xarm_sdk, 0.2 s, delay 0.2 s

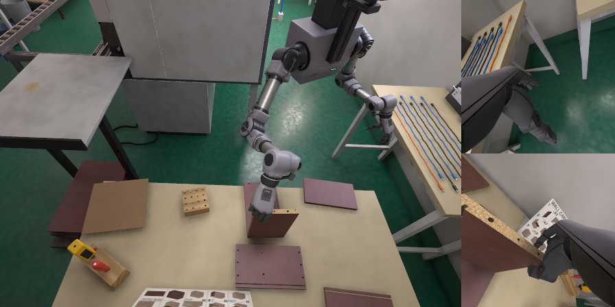R 533 -607 1030, -11 -21 -97, 85 -53 2, 21, tips 15 22 124, 23 72 125, 5 43 74, -11 40 66, -27 37 59. L 338 354 827, -21 -3 -98, -97 -13 21, 96, tips 15 12 123, 26 -104 125, 5 -106 125, -16 -106 122, -40 -102 103. Base. Camera 796 -880 1855, -54 29 -79, 43 90 3
right.set_servo_cartesian([533.2, -606.5, 1030.1, 178.6, 13.8, 57.6])
right.set_gripper_position(186)
right.move_thumb(15.3, 21.6, 124.0)
right.move_index(22.7, 71.8, 125.2)
right.move_middle(5.0, 43.3, 73.9)
right.move_ring(-11.3, 40.3, 65.7)
right.move_little(-27.0, 37.5, 59.5)
left.set_servo_cartesian([337.6, 353.8, 827.0, 167.9, 0.1, -82.5])
left.set_gripper_position(850)
left.move_thumb(14.5, 12.3, 122.7)
left.move_index(25.7, -103.5, 125.1)
left.move_middle(5.0, -106.0, 125.1)
left.move_ring(-16.1, -106.0, 122.2)
left.move_little(-39.7, -101.8, 103.1)
base.move(0.0, 0.0, 0.0)

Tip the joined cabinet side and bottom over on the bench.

right.set_servo_cartesian([532.8, -607.1, 1077.0, 178.5, 13.8, 57.6])
right.set_gripper_position(184)
right.move_thumb(15.2, 21.7, 124.0)
right.move_index(22.4, 71.7, 125.2)
right.move_middle(5.0, 43.5, 73.8)
right.move_ring(-11.6, 40.3, 65.0)
right.move_little(-27.0, 37.5, 59.6)
left.set_servo_cartesian([337.7, 353.6, 827.0, 167.9, 0.1, -82.5])
left.move_thumb(14.6, 12.4, 122.6)
left.move_index(25.6, -105.3, 124.4)
left.move_middle(5.0, -106.3, 124.8)
left.move_ring(-15.9, -106.0, 122.2)
left.move_little(-39.5, -101.4, 103.4)
base.move(-0.1, 0.1, 0.0)
